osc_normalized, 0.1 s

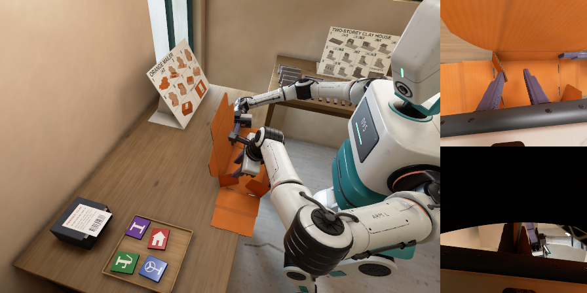R 537 -109 859, -2 100 -6, -98 -1 18, 3. L 481 57 892, 31 -28 -91, 9 -94 32, 44. Base. Camera 433 607 1547, 15 -69 -71, -96 -26 6

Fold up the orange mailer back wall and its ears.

[-0.016, -0.002, 0.003, -0.001, -0.077, 0.002, 1.00, -0.102, 0.061, 0.023, 0.140, -0.037, -0.044, 0.31, 0.000, 0.000, 0.000]
